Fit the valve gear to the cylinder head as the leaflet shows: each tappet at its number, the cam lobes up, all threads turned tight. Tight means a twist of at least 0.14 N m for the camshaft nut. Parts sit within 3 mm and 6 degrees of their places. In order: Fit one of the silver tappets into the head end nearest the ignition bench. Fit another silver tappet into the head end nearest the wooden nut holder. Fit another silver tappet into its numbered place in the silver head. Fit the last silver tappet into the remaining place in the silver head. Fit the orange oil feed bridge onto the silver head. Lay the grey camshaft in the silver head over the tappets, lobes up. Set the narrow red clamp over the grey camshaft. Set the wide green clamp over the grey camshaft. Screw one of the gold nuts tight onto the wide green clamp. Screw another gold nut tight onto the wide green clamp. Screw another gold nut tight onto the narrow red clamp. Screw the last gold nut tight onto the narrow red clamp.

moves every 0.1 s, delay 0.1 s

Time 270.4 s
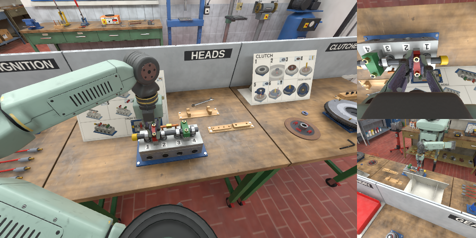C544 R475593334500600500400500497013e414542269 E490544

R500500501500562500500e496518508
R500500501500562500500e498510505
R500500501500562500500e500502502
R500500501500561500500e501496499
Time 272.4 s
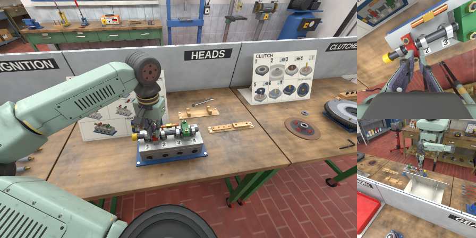C544 R476593334499600500597501477013e413547272 E490544

R500500500501440500500
R500500500501439500500e504485493
R500500500500438500500e502493497
R500500501500438499500e501497499
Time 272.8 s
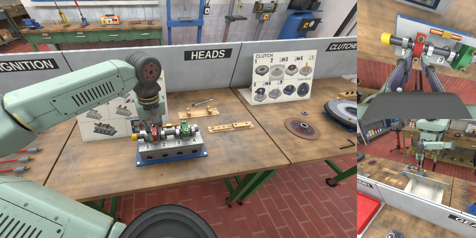C544 R476593335499600500587501549021e415541269 E490544

R499500501500437500500e499501500
R499500500500442500500e499502500
R500500500500463500500e499503500
R500500500500486500500
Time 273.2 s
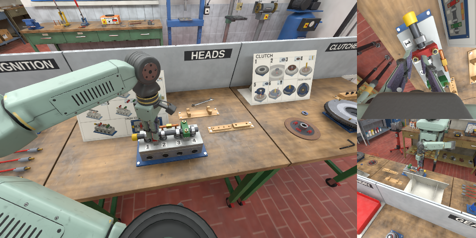C544 R476593335500600499511501599021e415541269 E490544

hold
hold
R500500500500505500479
R500500500500512500500
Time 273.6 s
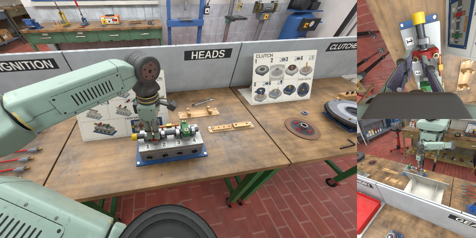C544 R476593335500600499505501600021e415540269 E490544

R500500500500531500500
R501500501500550500500
R501500502501559500500e496519509
R501500500501561500500e498510504
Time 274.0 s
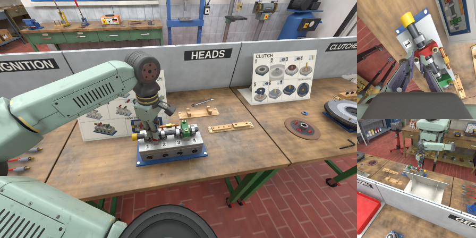C544 R476593335500600499546501589013e413547272 E490544

R501500500500562500500e499501500
R501500500499558500500e499502501
R501500501500537499500
R501500501500515500500
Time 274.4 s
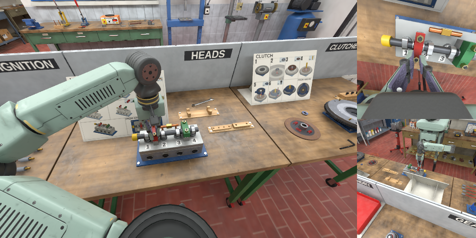C544 R476593334499600500599501516011e412550273 E490544

hold
hold
R501500501501523499500e500496496
R501500501501541499500e500500498
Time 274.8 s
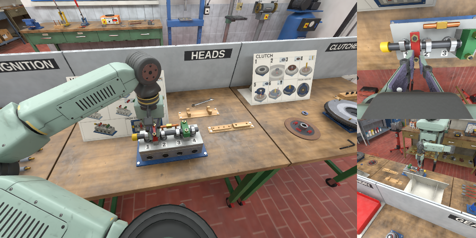C544 R476593334499600499599501511011e412550273 E490544

R501500501500533500500
R501500502500513500500
hold
hold
